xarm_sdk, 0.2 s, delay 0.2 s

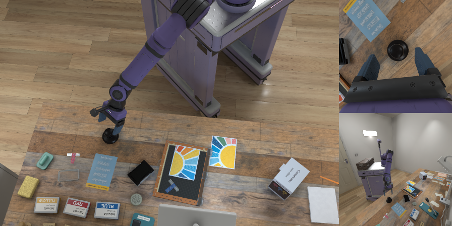R 361 -895 98, 9 -54 -84, -99 -16 0, 80. Camera 1049 -1027 1417, -39 25 -89, 61 79 -5
arm.set_servo_cartesian([360.7, -895.2, 98.3, 180.0, -33.4, -80.7])
arm.set_gripper_position(724)

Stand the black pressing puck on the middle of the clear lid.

arm.set_servo_cartesian([363.8, -912.2, 51.6, 180.0, -33.3, -80.7])
